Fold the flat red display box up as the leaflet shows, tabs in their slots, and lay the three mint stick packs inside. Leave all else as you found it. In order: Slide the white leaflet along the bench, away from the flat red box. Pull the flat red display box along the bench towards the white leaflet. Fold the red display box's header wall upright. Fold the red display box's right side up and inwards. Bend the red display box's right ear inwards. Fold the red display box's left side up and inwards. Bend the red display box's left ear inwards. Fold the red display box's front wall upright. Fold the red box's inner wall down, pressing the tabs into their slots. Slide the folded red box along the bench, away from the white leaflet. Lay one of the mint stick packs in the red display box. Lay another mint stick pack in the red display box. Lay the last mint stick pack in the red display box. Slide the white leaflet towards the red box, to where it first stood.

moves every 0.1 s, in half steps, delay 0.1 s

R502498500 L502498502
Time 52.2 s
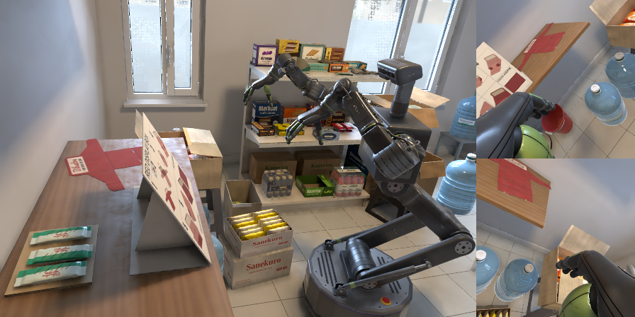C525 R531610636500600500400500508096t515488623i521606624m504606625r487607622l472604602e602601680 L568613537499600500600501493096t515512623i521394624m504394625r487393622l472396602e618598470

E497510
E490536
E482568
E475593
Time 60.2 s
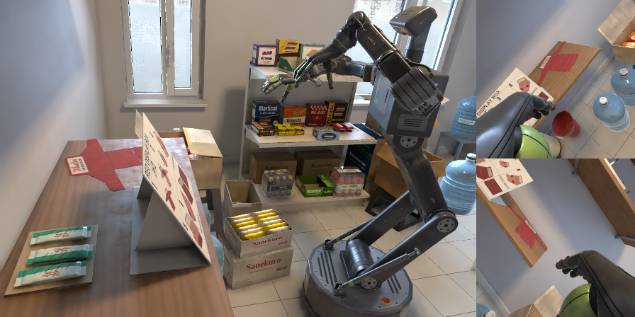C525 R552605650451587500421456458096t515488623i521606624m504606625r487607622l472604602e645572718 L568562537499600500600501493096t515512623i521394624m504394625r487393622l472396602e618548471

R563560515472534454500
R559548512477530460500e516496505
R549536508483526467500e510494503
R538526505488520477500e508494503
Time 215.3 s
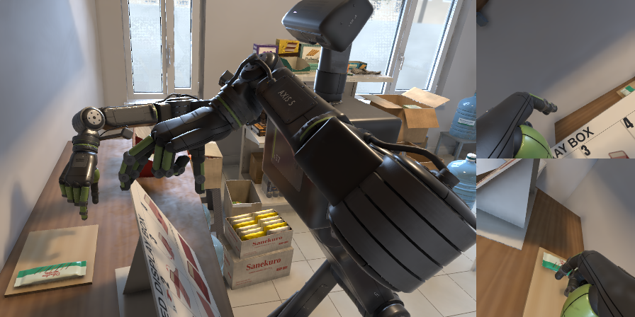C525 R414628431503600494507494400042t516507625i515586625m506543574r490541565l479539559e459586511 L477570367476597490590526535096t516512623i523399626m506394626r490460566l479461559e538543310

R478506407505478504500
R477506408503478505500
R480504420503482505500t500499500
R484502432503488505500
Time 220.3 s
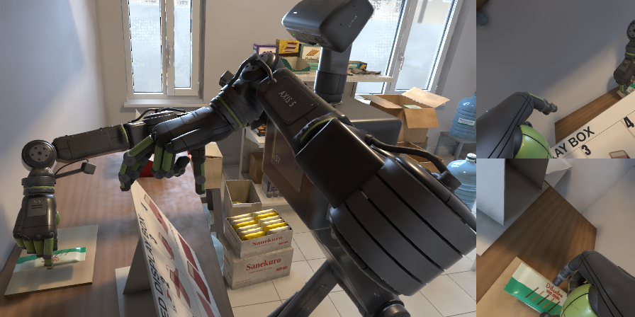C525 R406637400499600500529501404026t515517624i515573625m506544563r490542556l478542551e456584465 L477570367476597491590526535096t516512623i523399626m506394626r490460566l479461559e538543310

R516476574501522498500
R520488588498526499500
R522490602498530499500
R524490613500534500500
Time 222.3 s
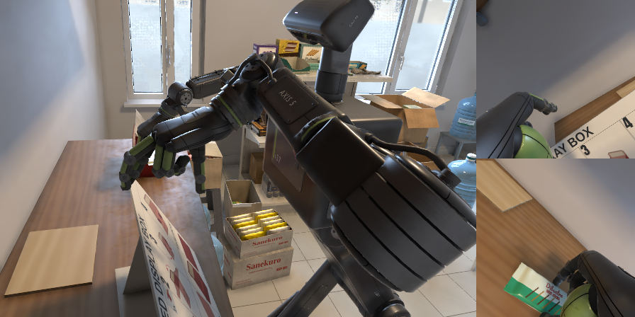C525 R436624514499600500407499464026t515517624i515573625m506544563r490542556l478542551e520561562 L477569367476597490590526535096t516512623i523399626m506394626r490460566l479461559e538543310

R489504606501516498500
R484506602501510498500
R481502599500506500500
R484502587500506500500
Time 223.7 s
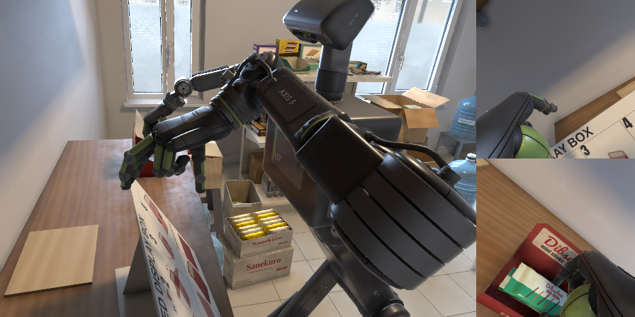C525 R432625546500600500403500477026t515517624i515573625m506544563r490542556l478542551e527558563 L477569367476597490590526535096t516512623i523399626m506394626r490460566l479461559e538543309

hold
R501496498
hold
R501498498
R492512498
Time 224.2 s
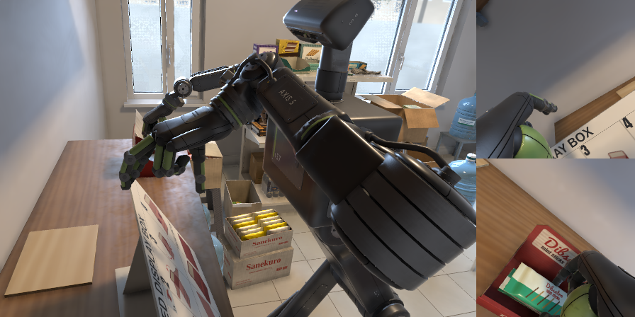C525 R431625546500600500403500477026t515517624i515573625m506544563r490542556l478542551e527558563 L477569367476597490590526535096t516512623i523399626m506394626r490460566l479461559e538543309

R483532494
R477544493
R479546493
R487542496
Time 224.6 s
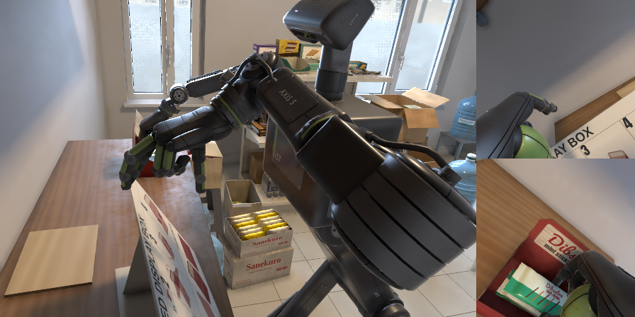C525 R427633545500600500403500477026t515517624i515573625m506544563r490542556l478542551e522560562 L477569367476597490590526535096t516512623i523399626m506394626r490460566l479461559e538543309

R496538499
R501530498
R503522499t500510499i501489498m500501499r499501500
R503512499t500504499i501495499
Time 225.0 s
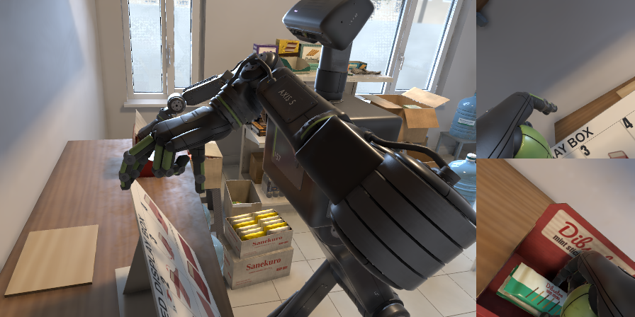C525 R426641544500600500403500477026t515517624i515573625m506544563r490542556l478542551e517562562 L477569367476597490590526535096t516512623i523399626m506394626r490460566l479461559e538543309

Rt500499500i500501500m500499500r500499500
Rt500498500i500503500m500499501r501499500
Rt500496500i500505500
Rt500494500i500508500m500500504r500499502l500499501
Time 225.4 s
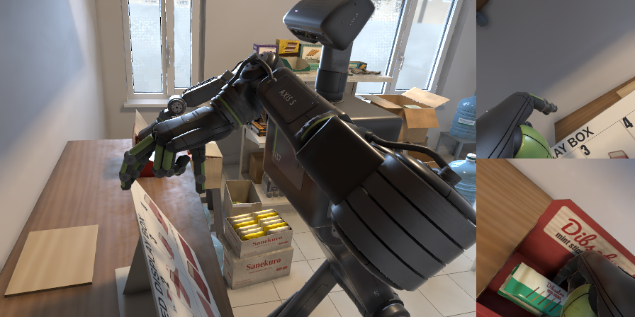C525 R426642544500600500403500477030t515515624i515576625m506544563r490542556l478542551e517563562 L477569367476597490590526535096t516512623i523399626m506394626r490460566l479461559e538543309

Rt500496500m500500506r500499506l501497503
Rm500500506l501498505
Ri500501500m500500506l500499503
Rt500501500m500500505r499500502l500500502
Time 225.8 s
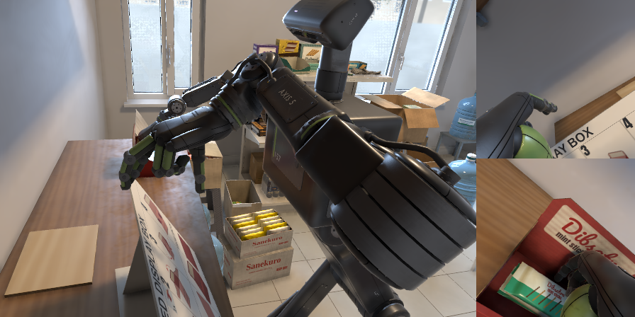C525 R426642544500600500403500477037t514510624i515583625m506544570r491541562l479539555e517563562 L477569367476597490590526535096t516512623i523399626m506394626r490460566l479461559e538543309

Rr499500502l500500502
hold
Rm500500501r500500502l500500502
Rr500500502 Lt499497501i501498500m500503500
R504482499l501500502 L499502496503500497500
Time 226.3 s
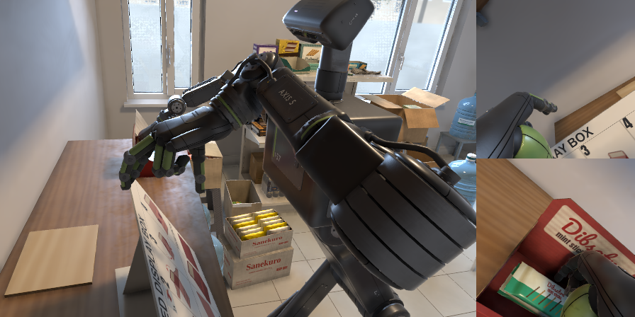C525 R426642545500600500403500477036t515511624i515583625m506544574r490541564l478539558e517563562 L477569367476597490590526535096t516512623i523399626m506394626r490460566l479461559e538543309

R506460500e522496503 L492508491507500492500t500495501i501500500m500502500
R520442502e534494505 L491510489510500489500t500498501i500502500m500499500
R536432505t500498500i500502500 L491510489511500487500t500495501i500504501m500503500
R546430519 L491510489511500487500t500496500i500504500m500504500
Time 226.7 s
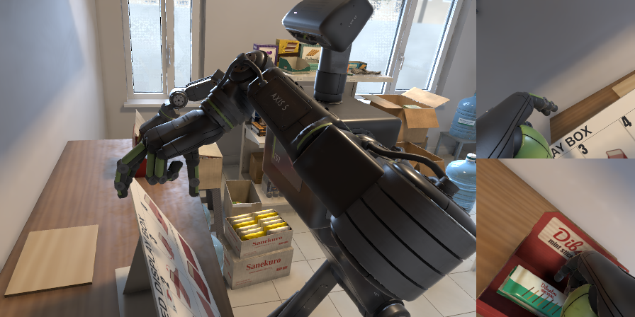C525 R429634545500600500403500477036t515511624i515583625m506544574r490541566l479539560e521562562 L475571366482598496591518536095t515507624i524399626m506396626r490460566l479461559e539545309

R551436531 L491512489510500489500t500495500i500504500m500506500
R553438544t500496500i500504500 L489510490510500489500t500497500
R556442556t500498500i500502500 L489510490510500489500t500496500i500503500m500506500
R556446562t500494500i500505500 L489512490511500487500t500496500i500503500
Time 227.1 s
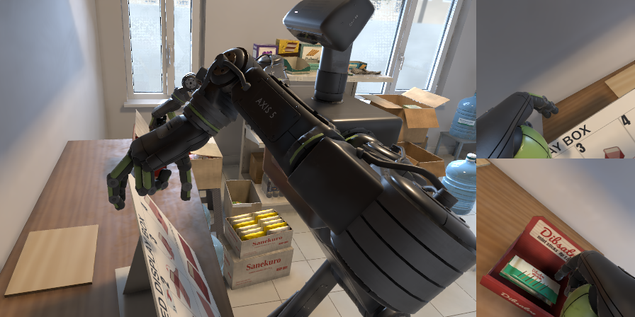C525 R439620553499600501403500477041t514508624i515586625m506544574r490541566l479539560e534557563 L473574364492600503593506537084t515502625i524404626m506402626r490460566l479461559e539547308

R556448560i500504500 L489512488511500487500i500505500m500506500
R539462542 L491514489508500488500t500497500i500503500m500505500
R516482516 L491516489508500488500t500496500i500505500m500505500
R502496501 L490520491508500488500m500505500
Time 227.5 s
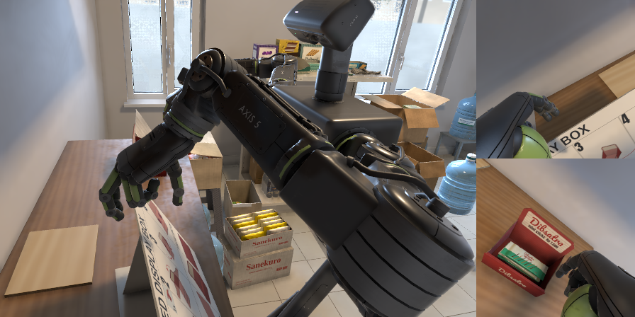C525 R449611564499600500403499477048t515503624i515590625m506544574r490541566l479539560e546556561 L471577363502599510593495537074t515497625i524409626m506409626r490460566l479461559e538550308

L492522493508500490500t500494500i500505500m500505500
L495526496506500489500t500497500m500505500
L499530496506502489500t500495500i500505500m500505500
L501534496506502489500i500508500m500505500
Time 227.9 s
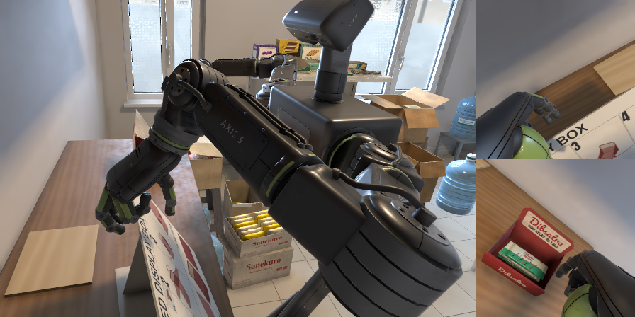C525 R449611564500600500403500477048t515503624i515590625m506544574r490541566l479539560e546556561 L469582362511598515592485536063t515492625i524414626m506415626r490460566l479461559e537552308

L501534496506500489500t500497500i500503500m500505500
L499522497502500492500t500497500i500504500m500505500
Lt500496500i500503500
L503500499t500496500
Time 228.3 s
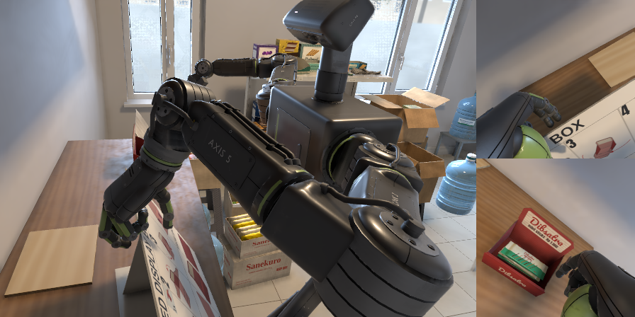C525 R449611564500600500403500477048t515503624i515590625m506544574r490541566l479539560e546556561 L469588362517597518591477535052t515488625i524420626m506422626r490460566l479461559e536555307

Lt500499500m500502500
Lt500494499i500504499m500505499
Lt500495500i500506500m500506500
Lt500495500i500506500m500505500
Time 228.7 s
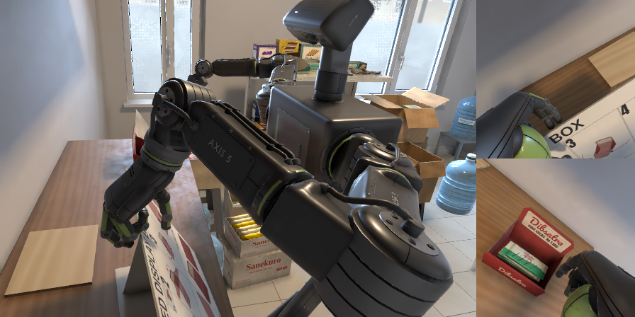C525 R449612564500600500403500477048t515503624i515590625m506544574r490541566l479539560e546556561 L469589362517597518591478535043t515483624i524425625m506426625r490460566l479461559e536555307

Lt500496500i500505500m500505500
Lt500496500i500506500m500505500
Lt500496500i500506500m500505500
Lt500496500i500506500m500505500
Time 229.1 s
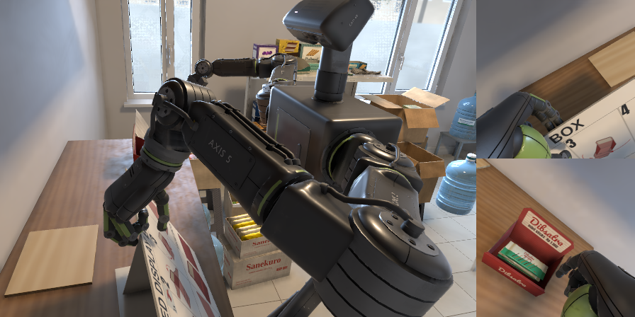C525 R449612564500600500403500477048t515503624i515590625m506544574r490541566l479539560e546556561 L469589362517597518591478535031t516478624i524432626m506432625r490460566l479461559e536555307

Lt499495500i500506500m500505500
Lt499495500i500506500m500505500
Lt500495500i500506500m500505500
Lt500495500i500506500m500505500
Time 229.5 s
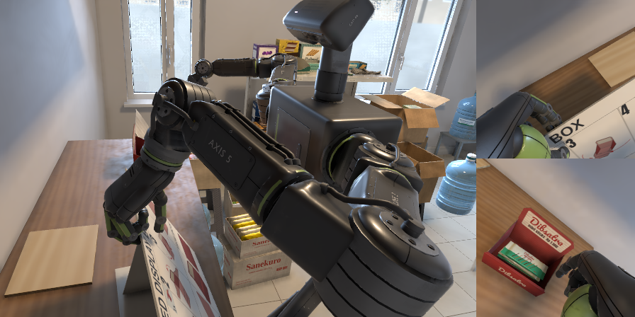C525 R449612564500600500403500477048t515503624i515590625m506544574r490541566l479539560e546556561 L469589362517597518591478535019t515472624i524439626m506439625r490460566l479461559e536555307

Lt500495500i500506500m500505500
Lt500495500m500505500
Lt500495500i500501499m500505500
Lt500495500m500506500
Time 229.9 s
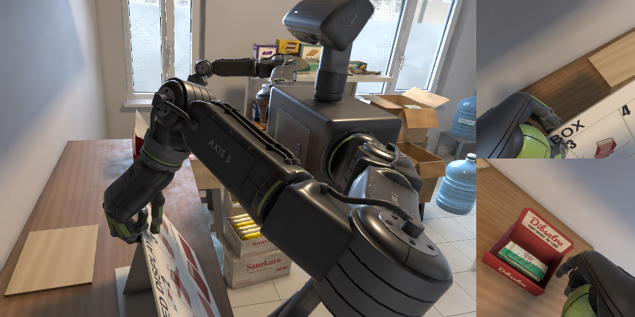C525 R449612564500600500403500477048t515503624i515590625m506544574r490541566l479539560e546556561 L469589362517597518591478535007t515467625i524445626m506445626r490460566l479461559e536555307

Lt500495500
Lt500495500m500500499
Lt500498499i499501500m500503498
Lt501492497i499504499m500507497r500499499l500500499
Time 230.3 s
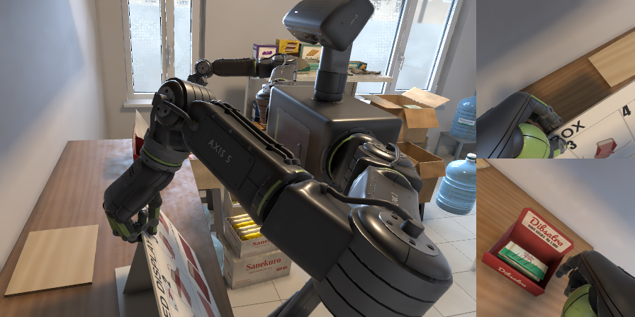C525 R449612564500600500403500477048t515503624i515590625m506544574r490541566l479539560e546556561 L469589362517597518591478535002t515462625i524444625m506446626r490460566l479461559e536555307

Lt501487495i498507498m499511495r500500497l500500497
Lt502484494i498507497m499511495
Lr500500497l501500497
Lr500500497
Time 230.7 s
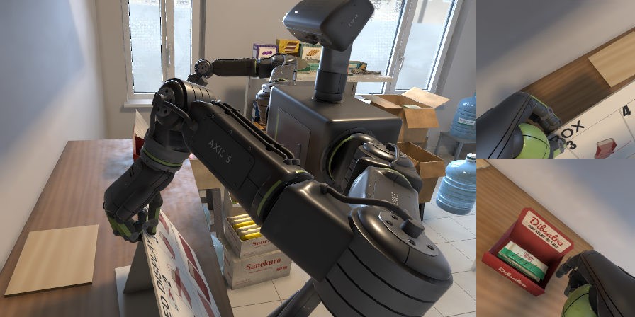C525 R449612564500600500403500477048t515503624i515590625m506544574r490541566l479539560e546556561 L469589362517597518591478535000t515461624i523447625m507448626r491460563l479461557e536555307

L501498498l500499498
Lm498511494r499500497l500500498
hold
Lt501484494i500506498r500499497l500499498
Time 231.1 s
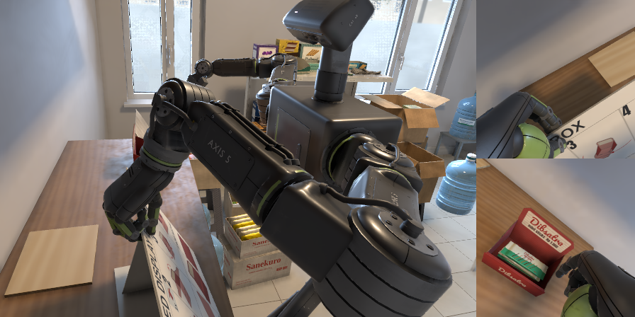C525 R449612564500600500403500477048t515503624i515590625m506544574r490541566l479539560e546556561 L469589362517597518591478535000t515461624i523447624m507448626r490460559l479460554e536555307

hold
hold
L501500498r499499499l500499499
hold
hold
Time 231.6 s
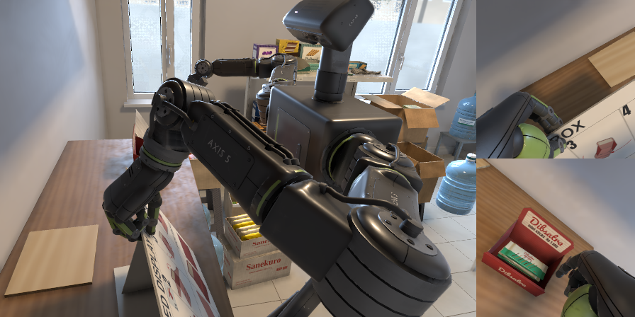C525 R449612564500600500403500477048t515503624i515590625m506544574r490541566l479539560e546556561 L469589362517597518591478535000t515461624i524447625m507448626r490459557l479459552e535555307

L501498503i498505498r500498499l500500499
L501498511
L496498524
L492498537e472486516
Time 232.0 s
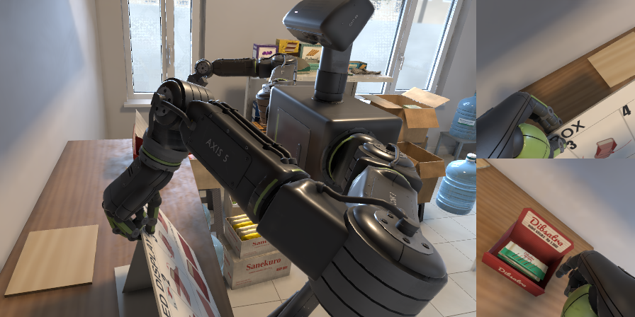C525 R449611564500600500403500477048t515503624i515590625m506544574r490541566l479539560e546556561 L469589363517597518591478535000t515461624i523447625m507448626r490457556l478458551e534555308

L490498549500502500500
L487498559
L487498567
L484498575
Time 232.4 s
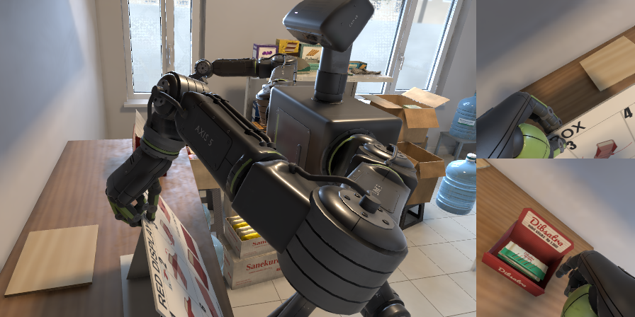C525 R449612564500600500403500477048t515503624i515590625m506544574r490541566l479539560e546556561 L466589373517597517591477534000t515461624i523447625m507448626r490457556l478458551e526552313

L482498580502502501500
L481498586e439480558
L481498593499502502500
L481496597
